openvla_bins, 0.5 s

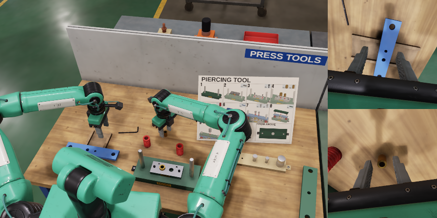R 7 104 1563, 6 69 72, 66 -57 48, 40. L -255 87 1421, 6 69 72, -22 71 -67, 55. Base. Camera 1231, -6 -69 -72

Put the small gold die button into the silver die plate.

128 129 128 128 128 128 10 128 128 128 128 128 128 128 128 128 128
